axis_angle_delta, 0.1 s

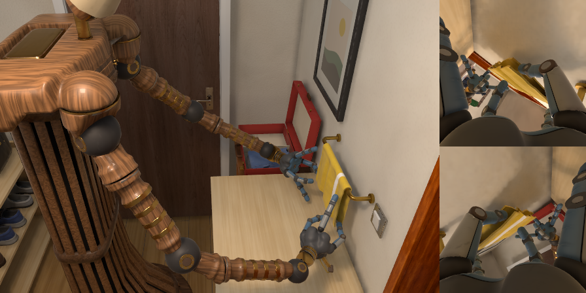R 864 -116 230, 65 76 0, -76 65 0, 39, tips 0 -30 179, 144 0 160, 0 30 179, -146 0 158. L 866 150 237, 63 -77 1, 77 63 0, 40, tips 0 30 179, 146 0 158, 0 -30 179, -146 0 157. Base. Camera 381 -1128 1341, 4 81 -58, 100 -5 -1

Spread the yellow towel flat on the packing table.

right position: 0.0 1.5 0.0; rotation: -0.04 0.28 -0.96 0.1; gripper: 4.0; thumb: 0.0 0.0 0.0; index: 0.3 0.0 -0.3; middle: 0.0 0.0 0.0; ring: 0.1 0.0 0.0
left position: 0.0 -1.5 -0.1; rotation: 0.14 0.47 0.87 0.1; gripper: 4.0; thumb: 0.0 0.0 0.0; index: 0.1 0.0 -0.1; middle: 0.0 0.0 0.0; ring: 0.1 0.0 0.0
base: 0.0 0.0 0.0
